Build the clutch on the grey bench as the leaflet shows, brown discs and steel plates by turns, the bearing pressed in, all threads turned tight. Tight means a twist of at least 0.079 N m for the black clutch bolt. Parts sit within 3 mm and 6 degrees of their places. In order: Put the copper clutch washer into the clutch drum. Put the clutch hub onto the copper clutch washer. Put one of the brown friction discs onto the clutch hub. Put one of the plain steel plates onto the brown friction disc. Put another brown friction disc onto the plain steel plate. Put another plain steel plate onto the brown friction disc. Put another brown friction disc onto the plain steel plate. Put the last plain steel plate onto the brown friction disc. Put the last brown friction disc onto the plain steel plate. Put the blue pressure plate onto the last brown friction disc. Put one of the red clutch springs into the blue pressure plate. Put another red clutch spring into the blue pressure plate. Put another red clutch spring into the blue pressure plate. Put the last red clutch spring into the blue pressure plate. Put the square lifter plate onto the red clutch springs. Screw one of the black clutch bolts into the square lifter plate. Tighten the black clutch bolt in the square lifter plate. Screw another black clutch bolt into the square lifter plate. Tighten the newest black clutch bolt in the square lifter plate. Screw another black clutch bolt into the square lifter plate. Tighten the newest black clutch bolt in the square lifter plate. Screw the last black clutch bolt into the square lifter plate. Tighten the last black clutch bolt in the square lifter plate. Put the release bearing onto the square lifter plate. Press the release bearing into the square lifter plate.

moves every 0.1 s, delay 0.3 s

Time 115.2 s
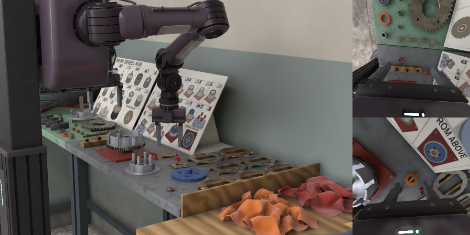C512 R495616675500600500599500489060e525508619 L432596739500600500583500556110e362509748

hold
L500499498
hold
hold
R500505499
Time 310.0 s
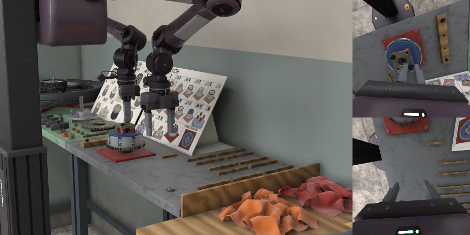C512 R489596638500600500583500556066e531492588 L458598692500600500474500596017e415507748

hold
L500499500500504500500
L500500500500524499500
L500500500500546499500e505492501
L500500500500555500500
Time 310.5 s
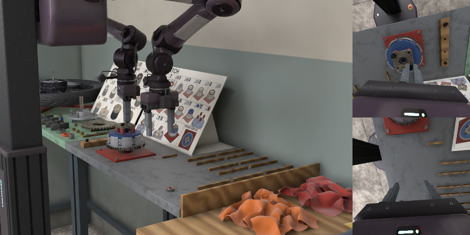C512 R489596638500600500583500556066e531492588 L458598692500600500470500595009e415508748

L500500500500556500500
L500500499500557499500e507491500
L499500499500557499500
L499500499500557499500
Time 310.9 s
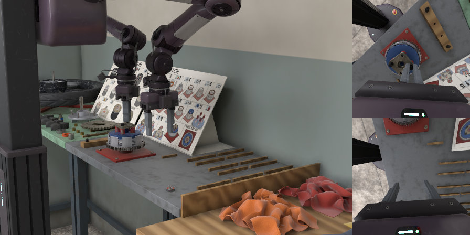C512 R489596638500600500583500555066e531492588 L458598693500600499528501596009e416505749

L499500499500556499500e508490499
L499500499500556500500
L499500499500557500500
L498500499500557499500
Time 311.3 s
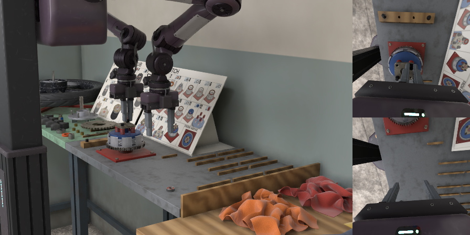C512 R489596638500600500583500555066e531492588 L458598693500600499591500540009e419501749

L498500499500557499500e508488499
L498500499501557500500
L498500499501557500500
L498500499500557500500
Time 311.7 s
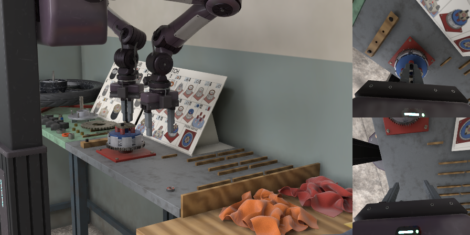C512 R489596638500600500583500556066e531492588 L458598693500600499590500456009e422497749

L498500499500557500500e509488498
L498500499500556500500
L498500500500556500500
L498500500500557500500e505493498
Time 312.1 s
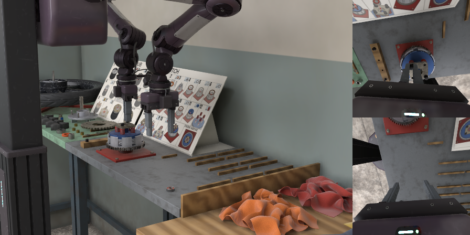C512 R489596638500600500583500555066e531492588 L458598693500600500524500403009e426492748

L498500500500557500500
L498500500500557500500e501499500
L498500501500557500500e498501502
L498500501500556500500e500501499
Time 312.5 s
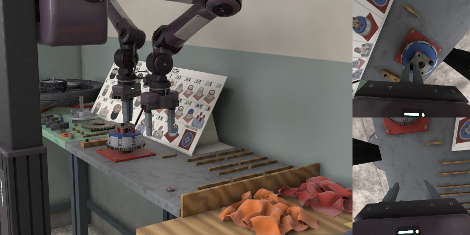C512 R489596637500600501583500555066e531492588 L458598692500600500441500419009e429487747

L498500501500553500510e499501500
L499500501500533500508
hold
hold
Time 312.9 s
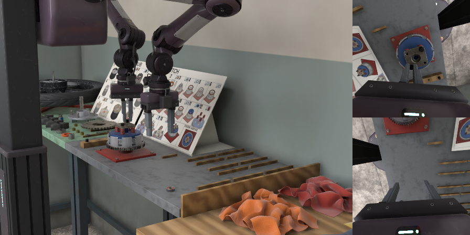C512 R489596637500600501583500556066e531492588 L458598692500600500400500493009e430487747

hold
hold
L499499499500496499500
L499499499500476500500
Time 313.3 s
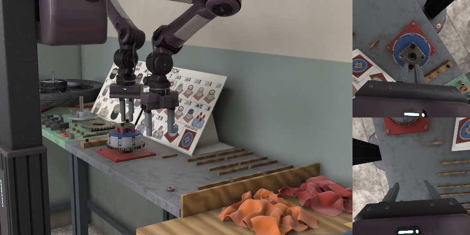C512 R489596638500600500583500556066e531492588 L458598693500600500402500522017e430487747

L499499499500454500500
L499500500500445500500
L499500500500444500500
L500500499500444500500
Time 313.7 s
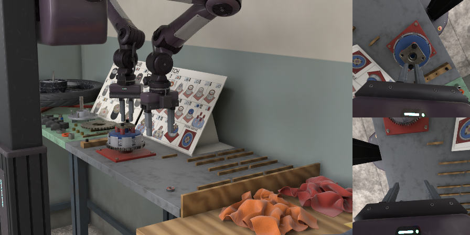C512 R489596638500600500583500556066e531492588 L458598692500600499400500506017e429488748

L500499499500443500500e494510501
L499499499500443500500
L499499499500444500500
L499500500500444500500
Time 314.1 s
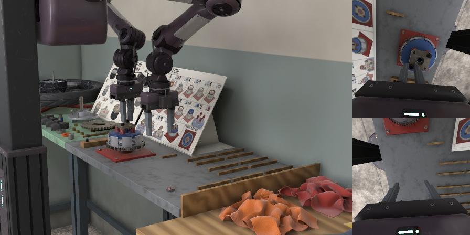C512 R489596638500600500583500556066e531492588 L458598693500600499430500428017e424494749

L499500500500443500500
L499500499500443500500e496508499
L499500499500444501500
L500499499500443500500
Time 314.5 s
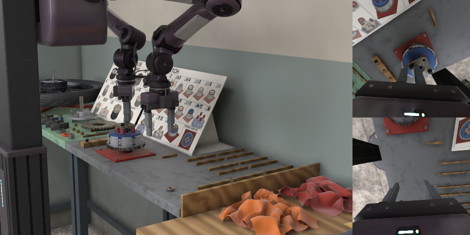C512 R489596638500600500583500556066e531492588 L458598693500600500510500400017e421499749

L499499500500443500500
L499500499500444500500
L499500500500444500500e497507498
L499499500500443500500
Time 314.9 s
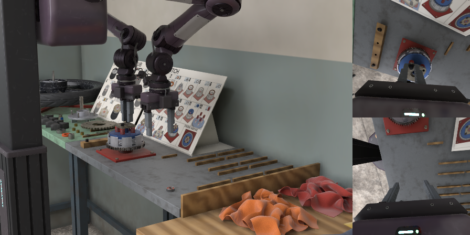C512 R489596638500600500583500555066e531492588 L458598693500600500583500444017e418503749

L499499499500443500500e502498500
L499500499500443500500
L500500499500443500500e501502499
L499500499499444501500e503497500
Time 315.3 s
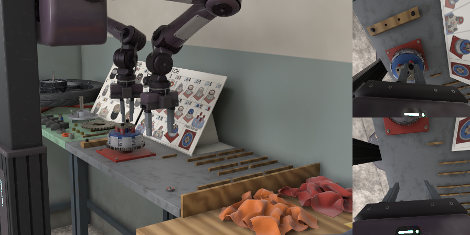C512 R489596638500600500583500556066e531492588 L458598693501600500596500527017e415507749

L500499500500444500500
L499499500500443500500
L498500499500447500483e496507499
L499500499500467500500
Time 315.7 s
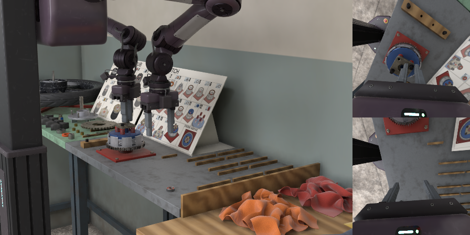C512 R489596638500600500583500556066e531492588 L458598692500600500541500591017e416506749

hold
L499499500
L499499500500500500500
hold
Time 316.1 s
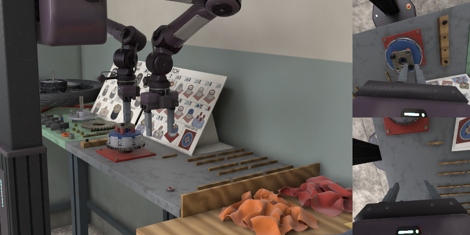C512 R489596638500600500583500556066e531492588 L458599692500600500471500596017e415508748

hold
hold
L499499500500524500500
L499499500500549500500
L499499500500556500500e507490502
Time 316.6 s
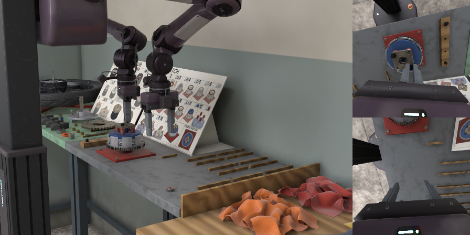C512 R489596638500600500583500555066e531492588 L458598692500600500470500595009e414508748

L499499500500556500500
L499499500500557500500
L499499500500557500500e507490501
L499499500500557500500
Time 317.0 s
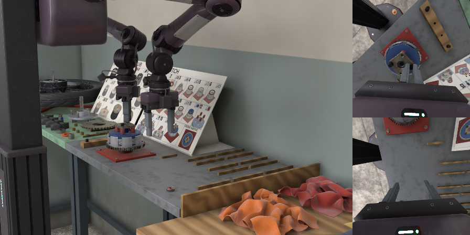C512 R489596638500600500583500556066e531492588 L458599692500600500527500596009e416506749

L499499499500557499500
L499499499500557499500e508488500
L499499500500556500500
L499499500500556500500
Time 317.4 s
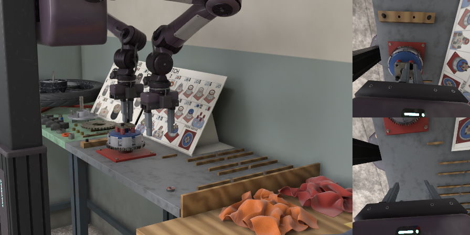C512 R489596638500600501583500555066e531492588 L458599693500600500591500541009e419502749

L499499500500557500500
L499499500500557499500e508488499
L499499500500556499500
L499499500500557500500
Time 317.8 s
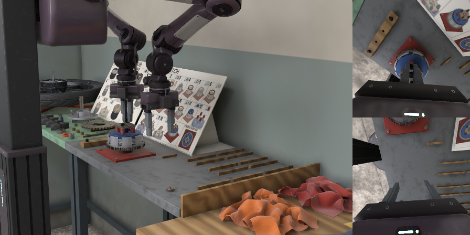C512 R489596638500600500583500555066e531492588 L458599692500600499590500456009e422497749

L499499500501557500500e510488498
L498499500500557499500
L499499500500557499500e509486497
L499499500500557500500
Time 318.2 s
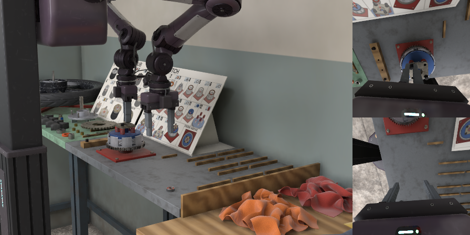C512 R489596638500600500583500556066e531492588 L458599692500600499524500403009e426493748

L499500500500556500500e504496498
L499499500500556499500
L499500500500557499500e499501500
L499500500500557500500
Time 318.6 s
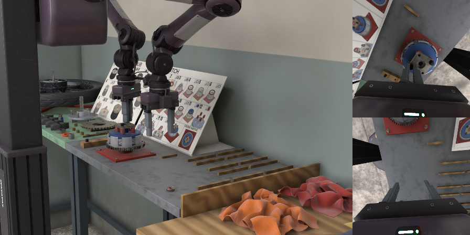C512 R489596637500600500583500556066e531492588 L458599692500600499441500419009e430487747

L499500500500552500510
L499500500501533500508
hold
hold
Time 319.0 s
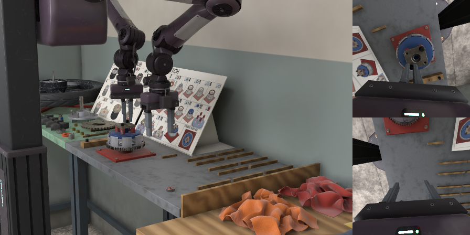C512 R489596638500600500583500556066e531492588 L458599692500600499400500493009e430486747

hold
hold
L499499499500496500500
L499499499500476500500
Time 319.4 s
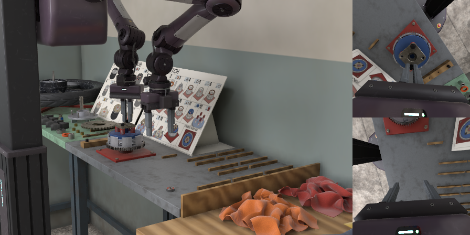C512 R489596637500600501583500556066e531492588 L458599693500600500402500522016e432484746

L499499499500454500500
L499499500500445500500
L499500500500444500500
L499500499500444499500
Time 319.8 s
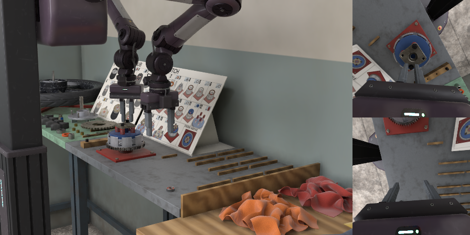C512 R489596638500600500583500556066e531492588 L458599692500600500400500506017e431485746

L499500499500443500500
L499499499500443500500e492511502
L499499500500444500500
L499500499500444500500
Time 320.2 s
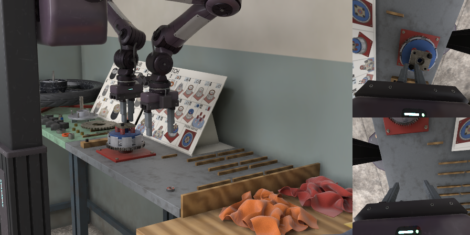C512 R489596638500600500583500556066e531492588 L458599693500600500430500428017e426492748

L499500499500443500500e494510500
L499499500500443500500
L499499500500444500500
L499500499500444500500
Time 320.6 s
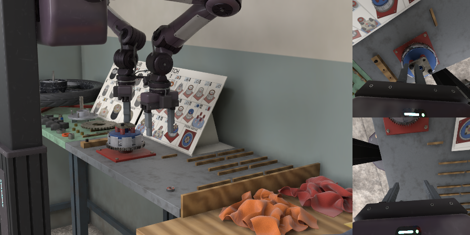C512 R489596638500600500583500556066e531492588 L458599692500600500510500400017e422497749

L499500499500443500500e496508499
L499500499500443500500
L499499499500443500500
L500499499500443500500
